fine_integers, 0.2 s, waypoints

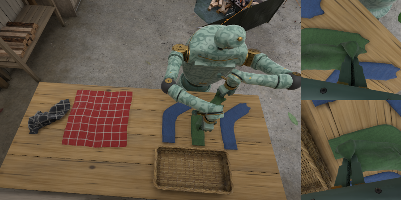R 615 -88 930, 0 -1 -100, -100 7 0, 5. L 395 53 933, 0 0 -100, -45 89 0, 3. Base. Camera 985 -387 1900, -48 -2 -88, -7 100 1
61507,-8784,93017,21417,-22894,130,487,39471,5317,93300,-7240,30564,4,324,0,0,0

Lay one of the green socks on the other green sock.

60948,-8881,93469,21459,-22954,174,633,38893,5223,93573,-7211,30496,17,281,65,1466,-63
